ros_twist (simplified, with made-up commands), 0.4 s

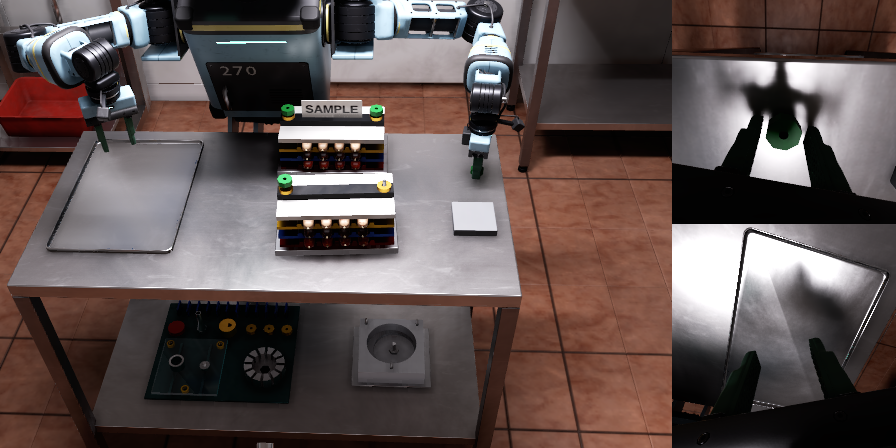R 467 -264 229, 0 -1 -100, 46 -89 0, 50. L 293 562 20, 1 0 -100, 98 -20 1, 42. Base. Camera 1780 314 1228, -72 -6 -69, -5 100 -3

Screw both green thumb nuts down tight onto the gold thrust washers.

right_twist: {linear: {x: 0.024, y: 0.204, z: 0.014}, angular: {x: 0.01, y: 0.02, z: 1.84}}
right_gripper: {position: 0.050}
left_twist: {linear: {x: 0.000, y: 0.000, z: -0.003}, angular: {x: 0.00, y: 0.01, z: 0.00}}
left_gripper: {position: 0.020}
cmd_vel: {linear: {x: 0.000, y: 0.000}, angular: {z: 0.000}}
